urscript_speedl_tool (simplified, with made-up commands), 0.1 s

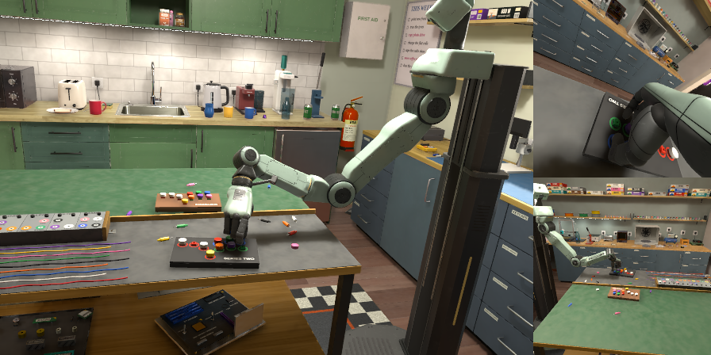R -35 587 1142, -1 100 -6, -11 -6 -99, 21, tips 23 27 133, 23 82 131, 8 53 89, -13 49 79. Base. Camera 630, 2 31 95, 100 -7 0

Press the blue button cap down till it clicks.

speedl(in_tool([0.138, -0.078, -0.014, 0.03, -0.05, 0.53]), a=5)
rq_move(207)
set_thumb([0.004, 0.026, -0.020])
set_index([0.000, 0.000, 0.000])
set_middle([0.000, 0.000, 0.000])
set_ring([0.000, 0.000, 0.000])
set_base([0.000, 0.000, 0.00])
